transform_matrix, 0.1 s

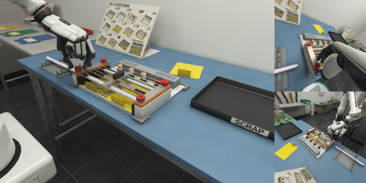R 456 160 93, 1 0 -100, 70 -72 0, 35, tips 21 38 177, 34 94 178, 9 95 178, -14 57 94, -30 56 85. Base. Camera 69 -472 380, 67 55 -50, 64 -77 1
matrix: 0.717 0.697 0.011 0.456 0.697 -0.717 0.005 0.160 0.011 0.004 -1.000 0.093; gripper: 0.035; thumb: 0.021 0.038 0.177; index: 0.034 0.094 0.178; middle: 0.009 0.095 0.178; ring: -0.014 0.057 0.094; little: -0.030 0.056 0.085
base: 0.000 0.000 0.000

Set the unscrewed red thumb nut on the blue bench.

matrix: 0.946 0.325 -0.007 0.456 0.325 -0.946 -0.009 0.160 -0.010 0.006 -1.000 0.092; thumb: 0.021 0.039 0.177; ring: -0.014 0.057 0.093
